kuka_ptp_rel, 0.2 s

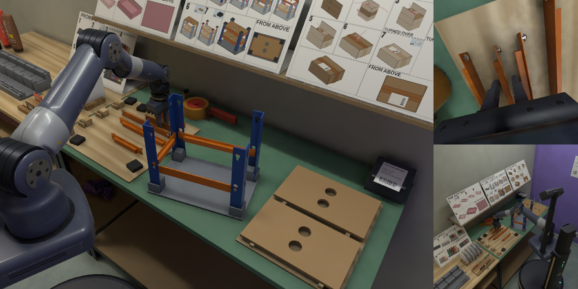R joints -35 71 49 0 59 103, 559 354 23, 0 1 -100, -92 -38 0, 26. Torso joints 541. Base. Camera 120 -721 817, 43 66 -62, 85 -53 2

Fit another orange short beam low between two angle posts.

PTP_REL {A1 0.00, A2 0.01, A3 -0.10, A4 -0.01, A5 0.13, A6 0.00}
GRIP(0.3)
